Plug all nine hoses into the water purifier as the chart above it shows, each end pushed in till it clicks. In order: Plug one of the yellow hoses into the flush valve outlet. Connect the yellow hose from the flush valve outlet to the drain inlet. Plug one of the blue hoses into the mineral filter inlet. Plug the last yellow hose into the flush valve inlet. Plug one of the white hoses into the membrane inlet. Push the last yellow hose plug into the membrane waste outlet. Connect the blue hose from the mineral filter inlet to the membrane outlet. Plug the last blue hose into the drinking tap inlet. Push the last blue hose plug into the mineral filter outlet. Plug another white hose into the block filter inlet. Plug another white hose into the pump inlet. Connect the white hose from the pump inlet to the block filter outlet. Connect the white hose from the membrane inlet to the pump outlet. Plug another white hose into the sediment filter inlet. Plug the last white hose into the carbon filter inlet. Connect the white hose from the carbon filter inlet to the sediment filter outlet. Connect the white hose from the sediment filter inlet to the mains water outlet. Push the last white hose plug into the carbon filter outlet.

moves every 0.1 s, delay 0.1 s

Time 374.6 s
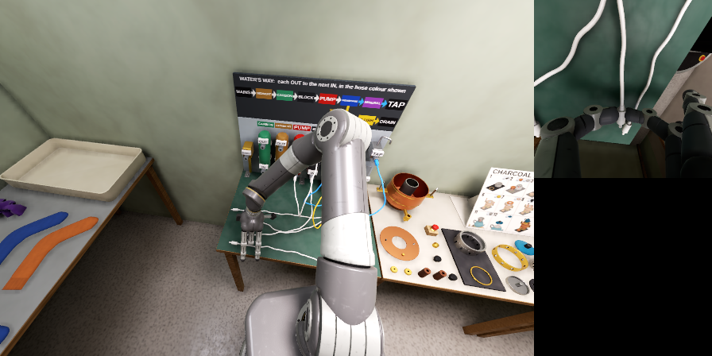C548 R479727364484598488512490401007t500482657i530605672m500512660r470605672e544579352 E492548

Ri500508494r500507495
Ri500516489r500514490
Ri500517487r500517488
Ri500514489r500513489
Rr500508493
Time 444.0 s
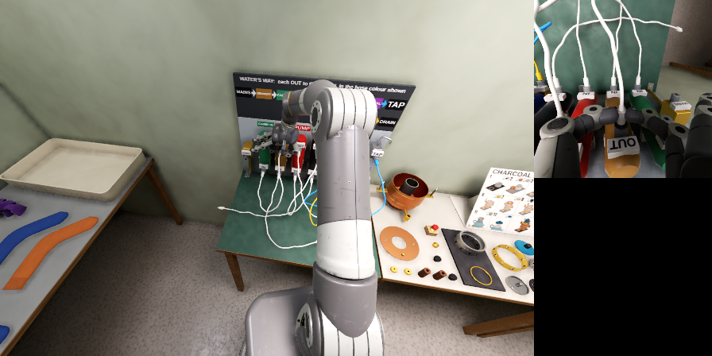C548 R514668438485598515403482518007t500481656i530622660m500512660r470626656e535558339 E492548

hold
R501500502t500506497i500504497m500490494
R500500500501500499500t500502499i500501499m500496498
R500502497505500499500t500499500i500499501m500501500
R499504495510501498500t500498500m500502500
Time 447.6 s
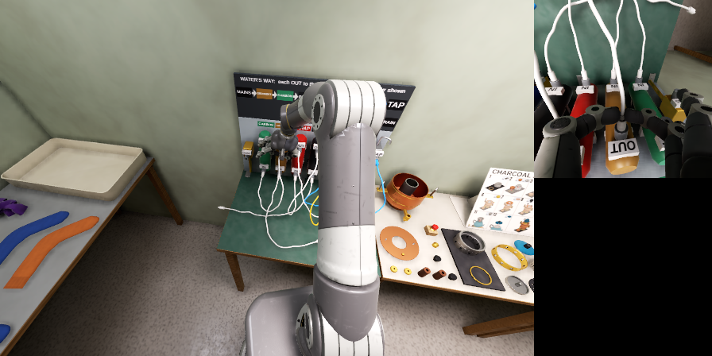C548 R515670438489594533403482517003t500484657i530596676m500511658r470602673e534552334 E492548

R501499498r500496502
R501500497m500491496
R501500497t500505498m500493497
R500500497t500504499m500495498
Rt500503498i500502499m500496498r500497501
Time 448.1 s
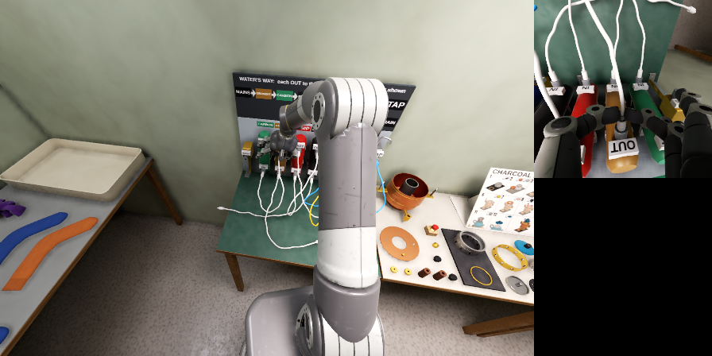C548 R514669436489594533403483517003t500484658i530594677m500511660r470602673e533550331 E492548

R500500498t500502499i500506497m500496499r500499500
Ri500510495m500497499r500503498
Ri500512493r500507496
Rt500502499i500512493m500498499r500509494
Rt500501499i500509494m500499499r500508495
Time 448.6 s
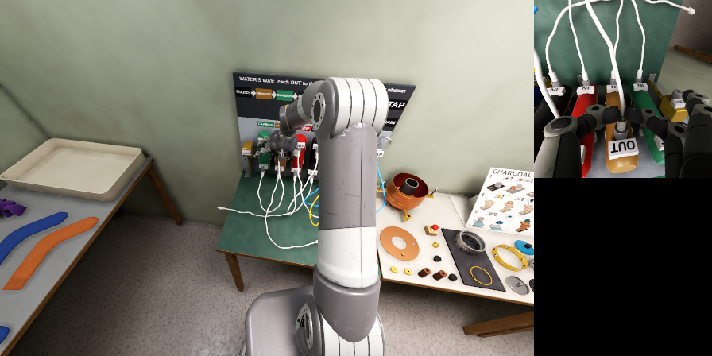C548 R514669436489594533403483517004t500484658i530605671m500511660r470606670e533550331 E492548

R501500499t500497499i500510493m500503499r500510493
Rt500493500i500512491m500509500r500511492
R500500499t500492500i500511492m500510500r500511491
Ri500508494m500508500r500508493
Rr500505496
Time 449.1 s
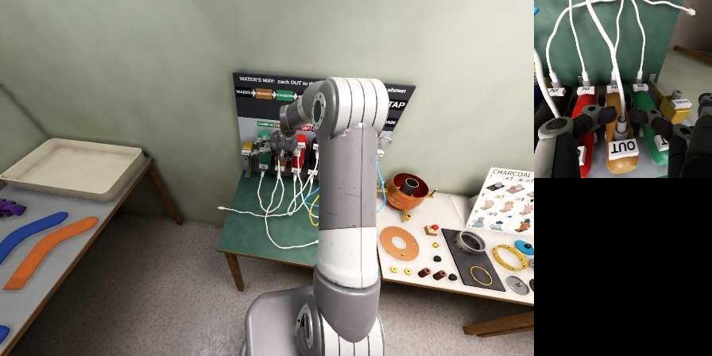C548 R514669435489594533403483517019t500478658i530623659m500520660r470621659e534550331 E492548

Ri500501499
hold
R501495497
R502485489500501500500
R506478478499505499500i500502498
R511479465498510497500
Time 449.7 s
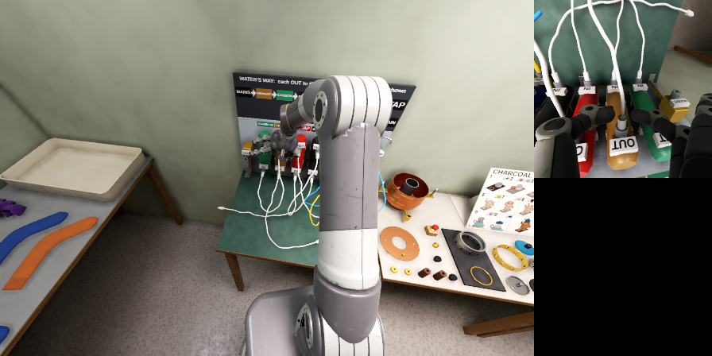C548 R514667433489594533403483517023t500475658i530623659m500522660r470625657e534548328 E492548

R514485457497513496500
R518493454497514497500i500503497
R522499454496514497500
R524504455496515497500
R523507456496514497500
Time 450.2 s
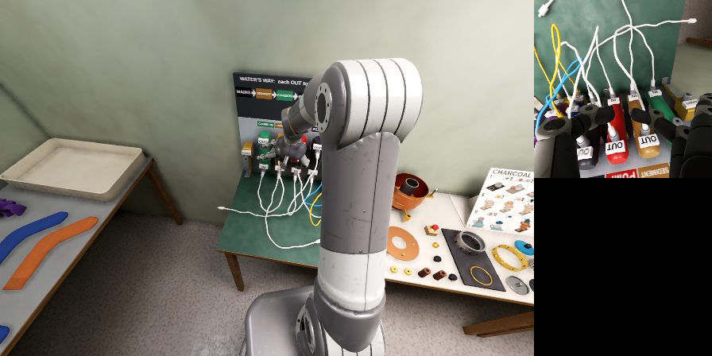C548 R523660411501595530409488540024t500475658i530622659m500522660r470625657e529536310 E492548

R523508455495513497500
R524509456495514497500
R525510456495514497500
R524511457495513498500
R524512457496513498500
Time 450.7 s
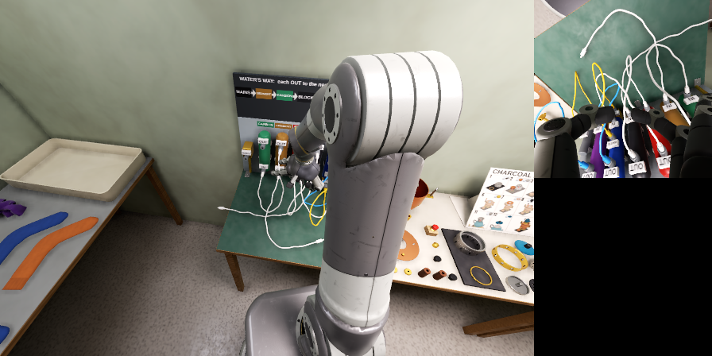C548 R537664386512597522422496563024t500475658i530622659m500522660r470625657e529531298 E492548

R524513457496514498500
R524513458495514498500
R524514458495513498500
R524517459495513499500
R524520461495514499500
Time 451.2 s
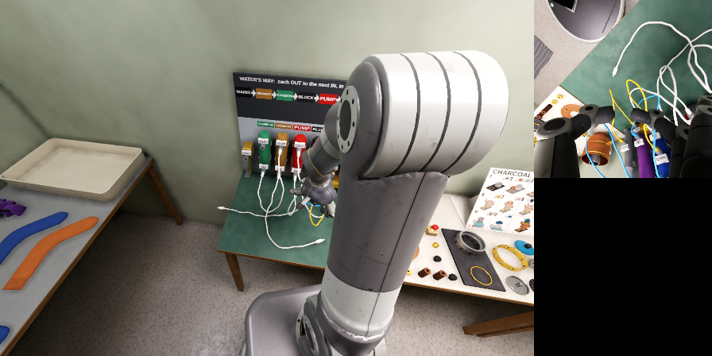C548 R550671363519598511440503580024t500475658i530622659m500522660r470625657e531529291 E492548

R524524464495514499500
R523529466496513499500e497507522
R522534470496511500500e496511531
R519537473496510500500e499516539
R516541476497510500500
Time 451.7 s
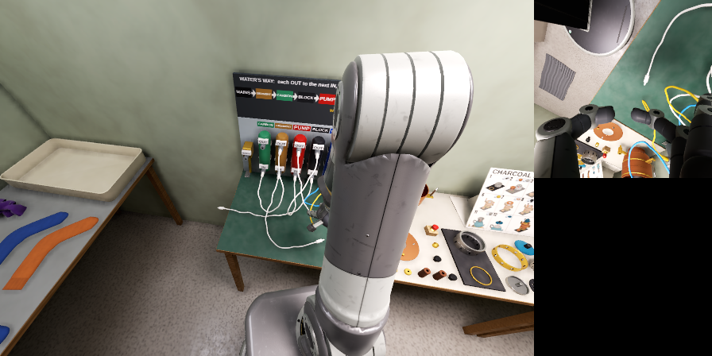C548 R563686343521598498462510592024t500475658i530622659m500522660r470625657e531532301 E492548

R510542487500508501500
R502540507506505502500
R496537524510502503500
R492534532512500503500
R491529532512500503500
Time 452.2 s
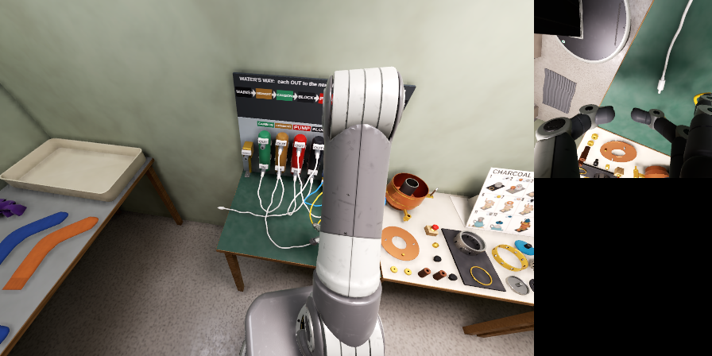C548 R567709341518598500474505596024t500475658i530622659m500522660r470625657e535545325 E492548

R493520523510500503500
R496511515507499502500
R498505508504499501500
hold
R499500501
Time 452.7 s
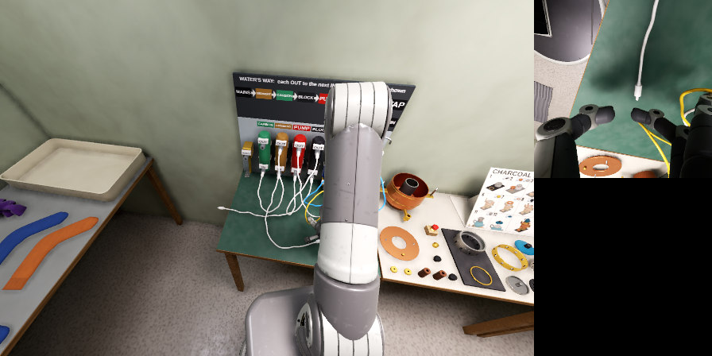C548 R564719352514598514474490596024t500475658i530622659m500522660r470625657e539554334 E492548

hold
hold
R493511507500498500500
R487521514500497500500
R486525519500497500500
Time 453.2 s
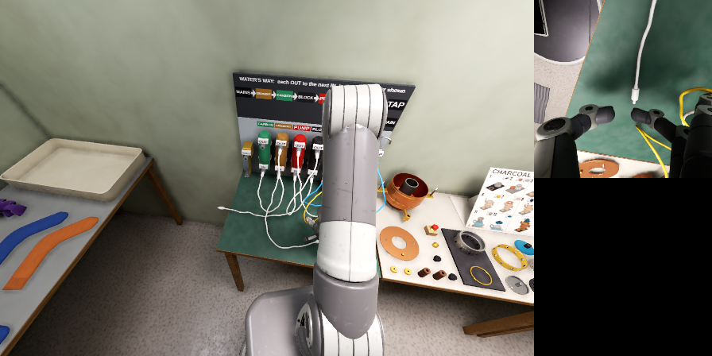C548 R562722355514598514472490595024t500475658i530622659m500522660r470625657e538556337 E492548

R488523519i500504496
R493519511i500505495
R498516503i500505495
R500513500i500505495
R500510499i500505495
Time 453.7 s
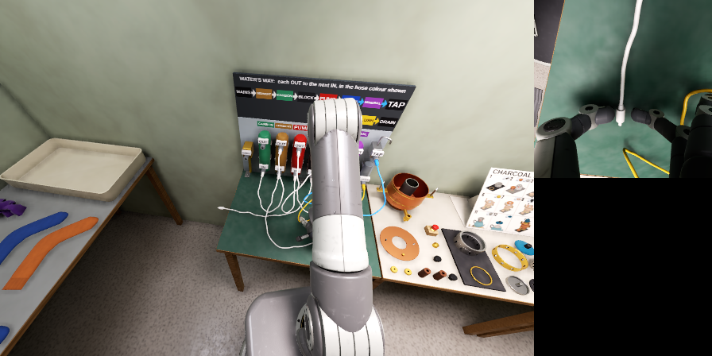C548 R558733361513598515470490595024t500475658i530624658m500522660r470625657e534567345 E492548

R499507501i500505495
Ri500504495
R499505502t500497504i500503496
hold
Rt500497505i500501497
Rt500496505i500501496
Rt500500504i500501498m500496500
Rt500502503i500501499m500495500
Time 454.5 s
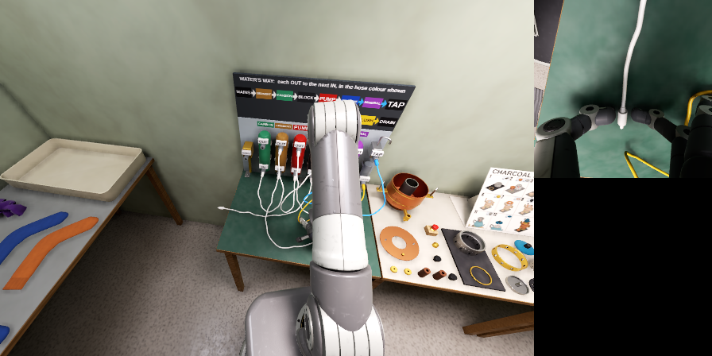C548 R558734361513598514470490595022t500477655i530624657m500522660r470625657e535569347 E492548

Ri500501499m500495500
Rt500502503m500495500
Rm500495500
Rm500495500
Rt500502502m500495500
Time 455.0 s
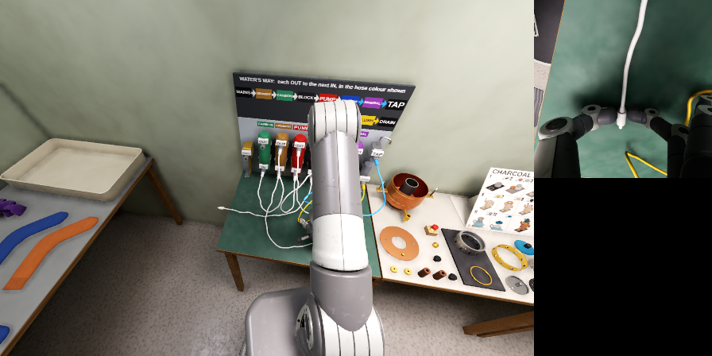C548 R558734361513598514471490595012t500480655i530623659m500515660r470625657e535569347 E492548

Rt500501501i500501499m500494497r500498501
Rt500509496i500498501m500482489r500494505
Rt500516492i500495504m500472480r500493506
Rt500518492i500492506m500471479r500492506
R500501499i500492506m500471480r500492506
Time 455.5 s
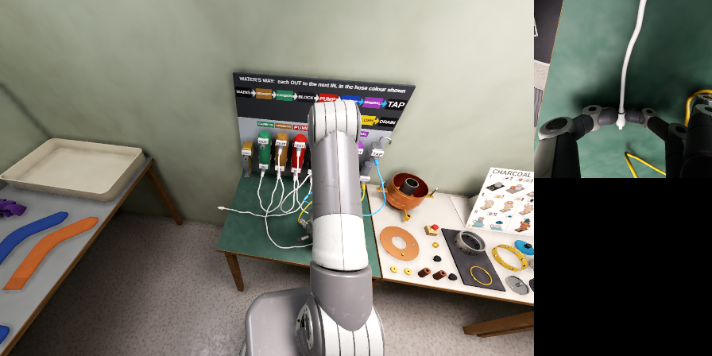C548 R558734361513598514471490595007t500481655i530619662m500511659r470620660e535569347 E492548

R501497496t500518491i500493505m500471480r500492506
R502490491t500519490m500470479r500492505
R503485488i500497502r500492505
R502486490t500520489m500469478r500492505
R501490494m500469477r500492505
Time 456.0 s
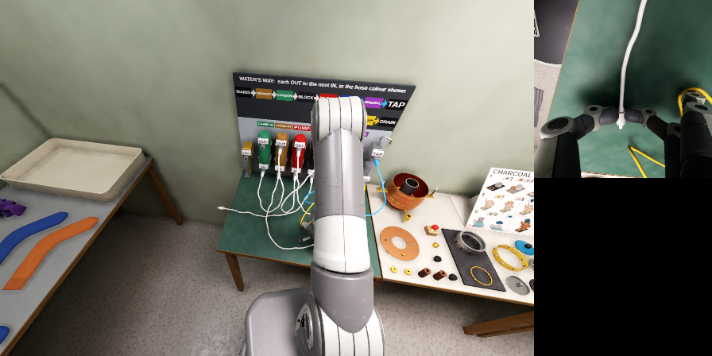C548 R559730358513598515471489595006t500482656i530607671m500511660r470609669e536565344 E492548

R501495498i500501499r500492505
Rr500491504
R500500499
Rr500495502
hold
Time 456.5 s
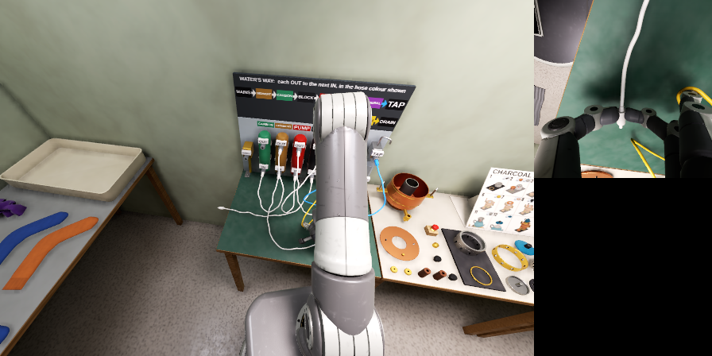C548 R559727356513598515471489595006t500482657i530604673m500511660r470596675e536562342 E492548

Rt500520488i500508495r500508497
Rr500518490
Ri500507495m500468476r500519489
R500500500i500507495r500518487
Ri500507495r500516488
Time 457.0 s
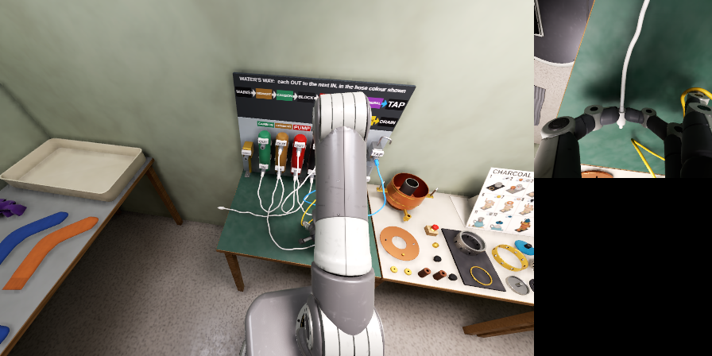C548 R559727356513598515470490595006t500482657i530610669m500512660r470613666e536562342 E492548

Ri500507494r500511491
Ri500507494
Ri500507494
hold
hold
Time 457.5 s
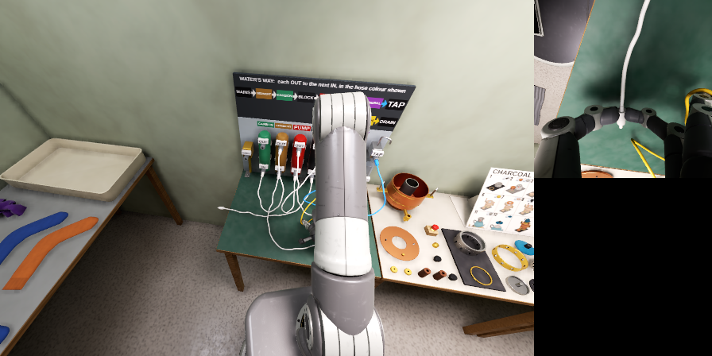C548 R559727356513598515470490595006t500482657i530617664m500511660r470626656e536562342 E492548

hold
hold
R501489494498500501500
R503476486495500501500
R506467477493500500500
R506463472492500499500
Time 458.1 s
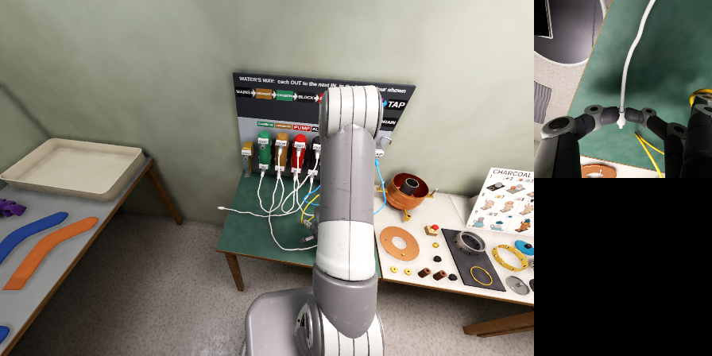C548 R560721352513599510470494595006t500482657i530619662m500512660r470626656e537557337 E492548

R502458476492498499500
R496454482493496499500
R488453493496494499500
R478457504498492500500
R469465513499490500500
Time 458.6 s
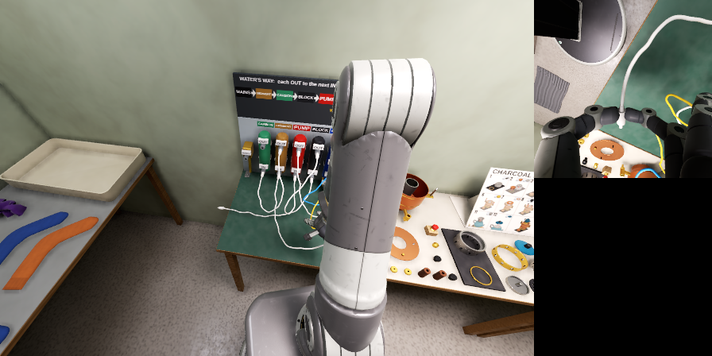C548 R558697343514599501464504593006t500482657i530619662m500512660r470626656e535537313 E492548

R463473519501487501500
R458480522502486502500
R457485523502486503500
R456487523503486503500
R456487523503486503500
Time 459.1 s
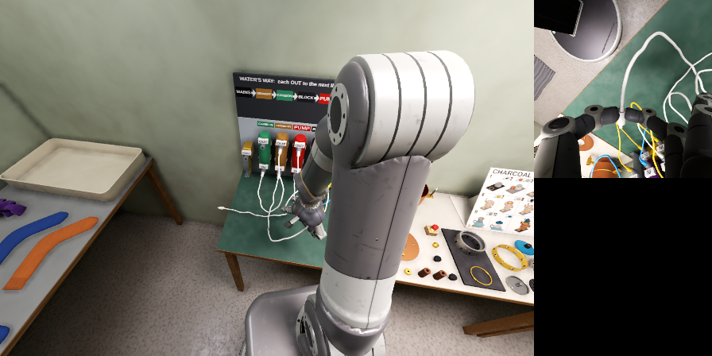C548 R537684353510599507442500582006t500482657i530619662m500512660r470626656e530531298 E492548

R456487523503486503500
R457488523503487503500
R457489524503487503500
R458491526503486503500
R460494529502487503500
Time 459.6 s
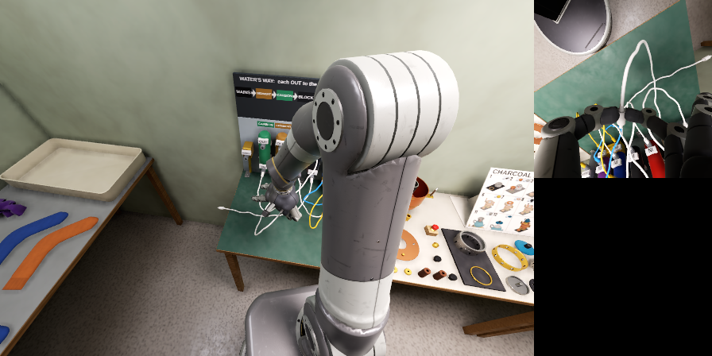C548 R512677367503599515423493564006t500482657i530619662m500512660r470626656e526531297 E492548

R462496533502488503500
R464499536502488503500
R466502537501489502500
R467504538501489502500
R468505539501489502500
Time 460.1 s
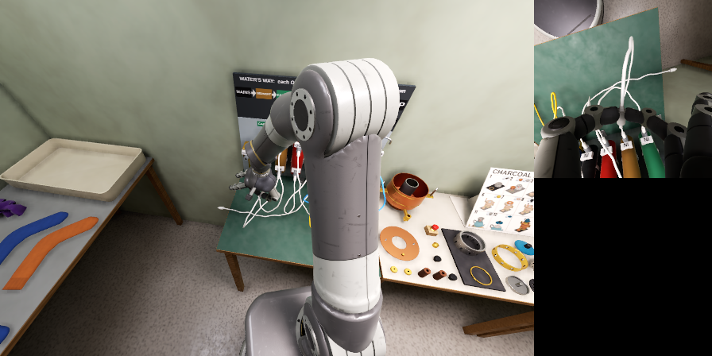C548 R492676386496599517411489544006t500482657i530619662m500512660r470626656e522536309 E492548

R469505540501490502500
R470505541501490502500
R473507542501490502500
R476508544500491502500
R482510546500493502500
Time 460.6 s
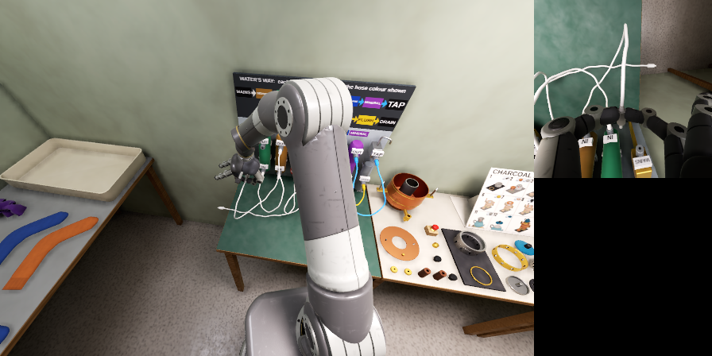C548 R475680408490598515404487526006t500482657i530619662m500512660r470626656e518549327 E492548

R486513547500494503500
R492515548499496503500
R498515546499498503500
R500512535499499502500
R502507522
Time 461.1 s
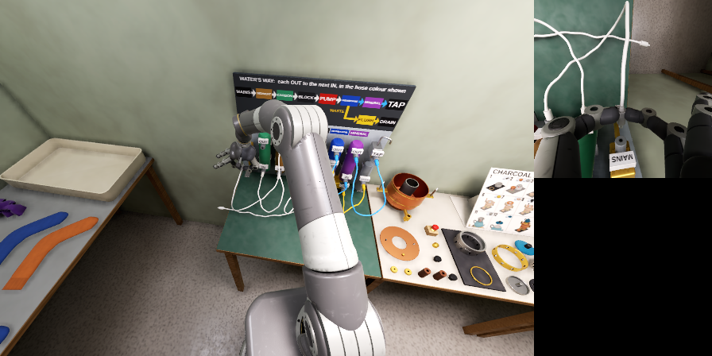C548 R470687433486598511403484519006t500482657i530619662m500512660r470626656e517570345 E492548

R502503512501500501500
R502502506
hold
R500500501501500500500
hold
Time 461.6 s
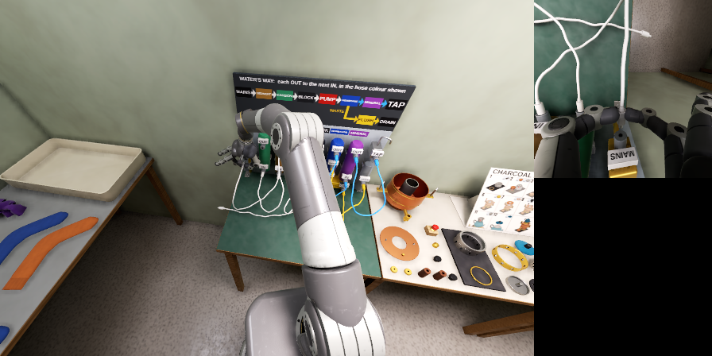C548 R470689438485598511403483518006t500482657i530619662m500512660r470626656e517577350 E492548

hold
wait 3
R501498503
R503497506
R503498507500501500500
R502500507
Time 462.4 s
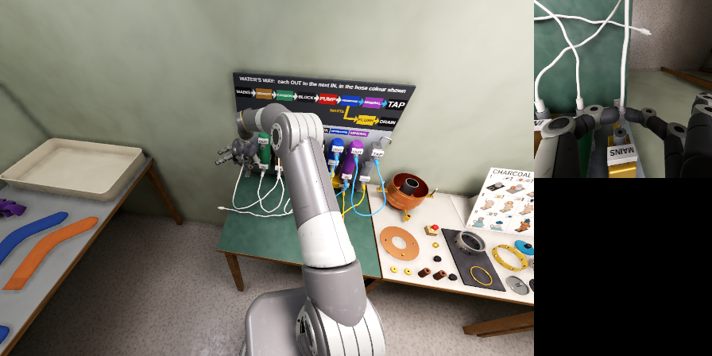C548 R471688440485598512403483518006t500482657i530619662m500512660r470626656e517577350 E492548

R500501505
R500502504
R500502503
R500502503
R500501503
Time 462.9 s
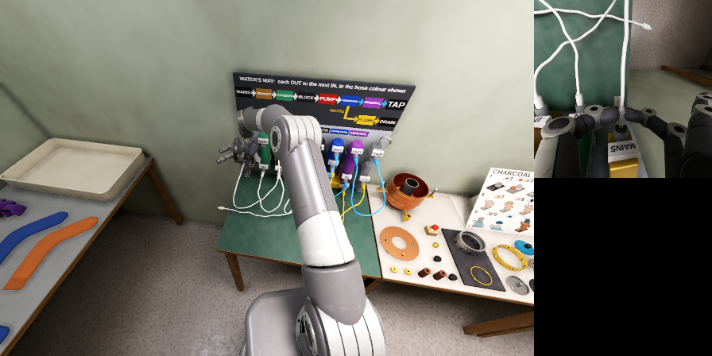C548 R471689443485598512403483519006t500482657i530619662m500512660r470626656e516580351 E492548

R501500502
hold
hold
R501500502
R501499503
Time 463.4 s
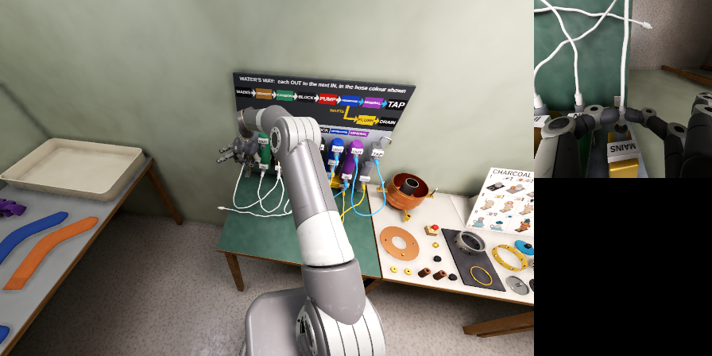C548 R471689443485598512403483519006t500483657i530619662m500512660r470626656e516581352 E492548

R502499504
R503499506
R504499507
R504499507
R504500507
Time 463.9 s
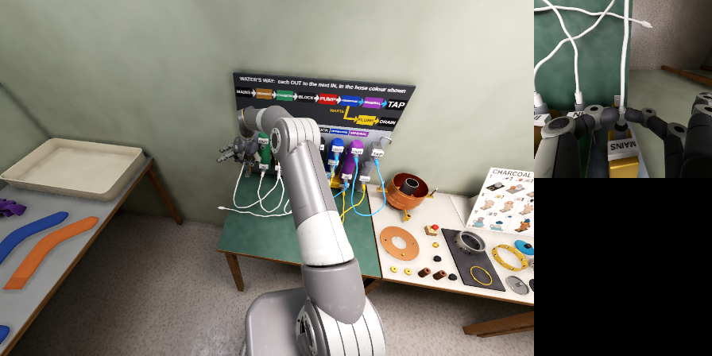C548 R471689444485598512403483519006t500483657i530619662m500512660r470626656e517582353 E492548

hold
hold
hold
R502500502t500510495m500482490
R500501499501500500500t500499500i500501500m500499500
R500503497506500499500t500498500m500501500
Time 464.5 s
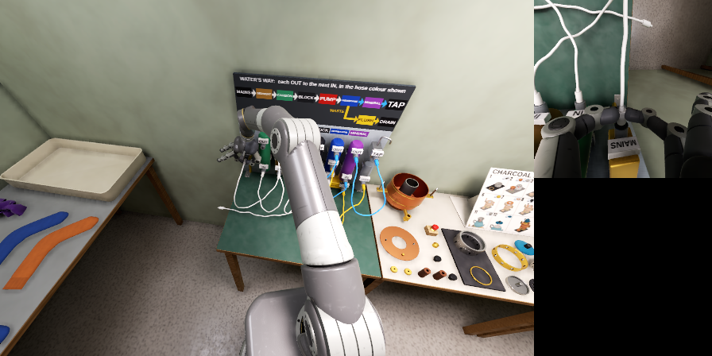C548 R472689445485598512403483519006t500482657i530619662m500512660r470626656e517582353 E492548

R500505495511501498500t500497499m500502499
R499505493513501497500t500497500i500499501m500502499
R499506493513501497500t500493500i500501500m500507499
R498504495509501499500t500495501i500503497m500508499r500499501
Rt500498501i500504496m500505500
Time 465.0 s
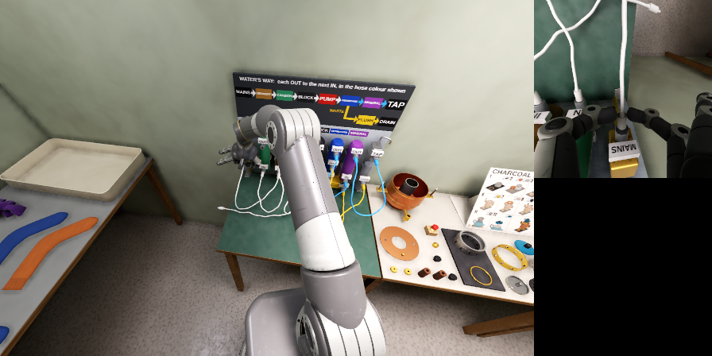C548 R471691443489595530403483517015t500478657i530620661m500517660r470626656e513572346 E492548

Rt500501501i500505496
Ri500504497
R501499500i500505496m500499500
Ri500504496
hold
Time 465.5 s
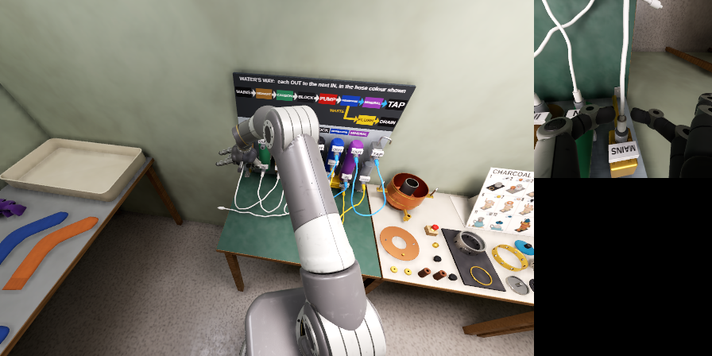C548 R471691442489594533403482516022t500477658i530622659m500522660r470625657e513571345 E492548

Rt500505500m500495500
Rm500495500
R500500500m500495500
Rt500504500m500495500
Rm500496500
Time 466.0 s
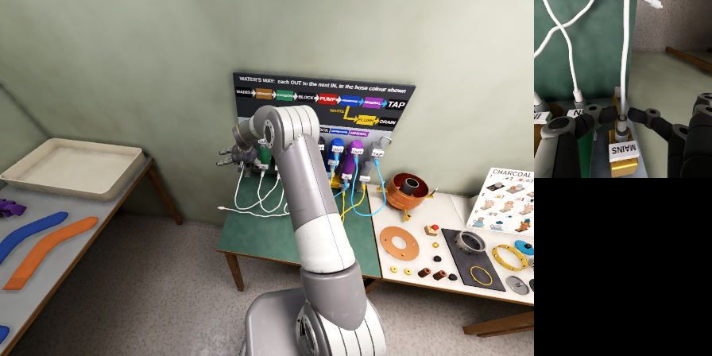C548 R471691442489594533403482517012t500481658i530621660m500517660r470625657e513571345 E492548

Rt500504500
Rt500501498i500504497m500495497r500499501
Rt500506496i500499500m500488493r500495504
Ri500494504r500493506
Rt500506497i500492506m500489495r500493506
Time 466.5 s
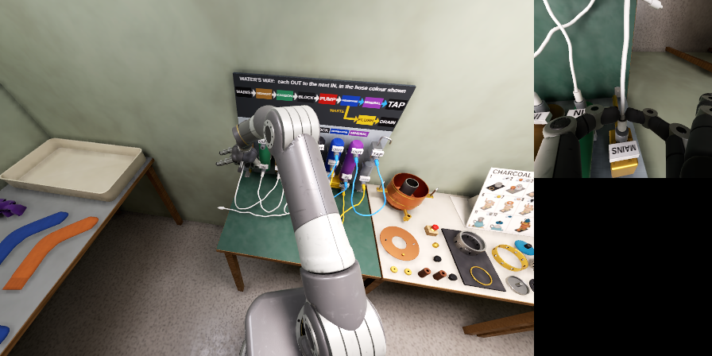C548 R471691442489594533403482517005t500483657i530622660m500512659r470623658e513571345 E492548

R501499502i500492506r500492506
R501498503i500492505m500491496r500492506
R503498506t500506497i500492505r500492506
R505498510i500492505r500492505
R507497513i500492505r500493505
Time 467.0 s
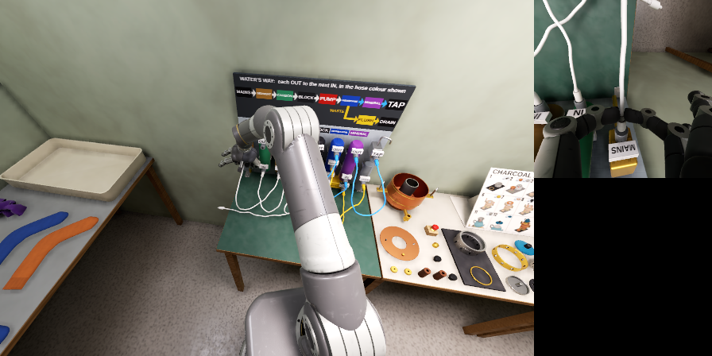C548 R471691443489594533403483517003t500484657i530609668m500510659r470612667e513571345 E492548

R509497516i500492505r500495503
R511497519i500491504r500496502
R512497523t500505498i500493503r500500499
R514497521i500495502r500498501
R514495520r500496502
